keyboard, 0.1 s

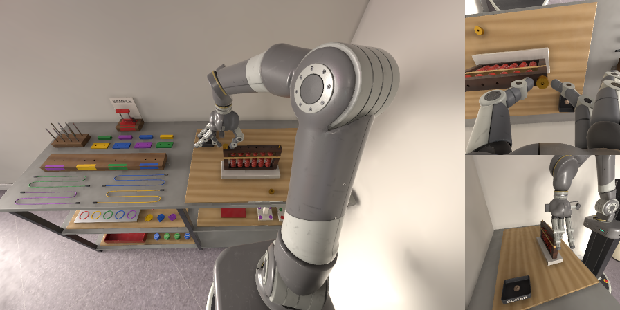R -30 560 547, 0 100 0, -99 0 13, 33, tips 0 -29 176, 30 119 162, 0 27 178, -30 121 160. Base. Camera 774, 0 76 65, 100 0 0

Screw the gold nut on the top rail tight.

> q11
